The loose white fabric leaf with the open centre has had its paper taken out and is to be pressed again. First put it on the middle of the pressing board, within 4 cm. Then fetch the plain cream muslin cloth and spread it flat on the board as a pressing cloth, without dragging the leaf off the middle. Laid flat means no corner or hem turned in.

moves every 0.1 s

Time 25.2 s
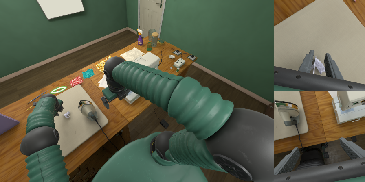C554 R473622325485597517574500567110e538541258 L352689337462591515517491598030e421596269 E458554

L499509497494492513500
L499511498495494510500
L500512499497497506497
L500514498
L500513498
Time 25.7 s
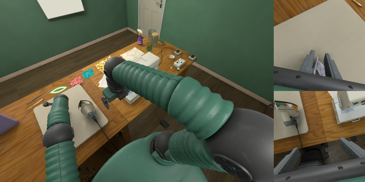C554 R473622325485597517574500567110e538541258 L352696337448586504509500600027e428605275 E458554

L500508499
hold
hold
L501498498500500500495
hold
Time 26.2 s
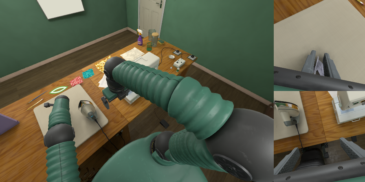C554 R473622325485597517574500567110e538541258 L352698337448586504509500600023e428607275 E458554

hold
hold
L500499499501500500492
hold
L500498499500500500497
hold
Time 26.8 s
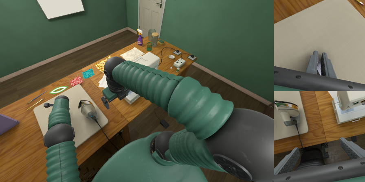C554 R473622325485597517574500567110e538541258 L352698337448586505509500600011e428606275 E458554

L501499499500500500495
hold
L500498499500500500497
hold
hold
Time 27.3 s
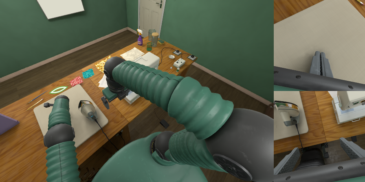C554 R473622325485597517574500567110e538541258 L352698337448586505509500600002e428607275 E458554

hold
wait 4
L501487499
L501475498500501500500
L504467496500507500500
L507465494500512499500
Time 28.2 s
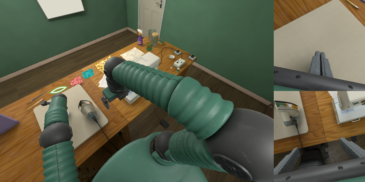C554 R473623325485597517574500567110e538541258 L352690336449585507513500599002e429598273 E458554

L509463492499516498500
L509464491499518498500
L508465491499519498500
L509466491499519498500
L509465491499519498500
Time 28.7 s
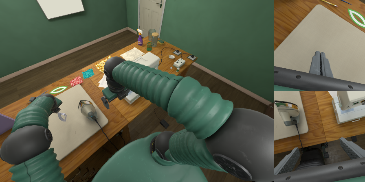C554 R473622325485597517574500567110e538541258 L357671333456587522544500590002e428575262 E458554

L509467491499518498500
L505479494499511498500
hold
L500499500
hold
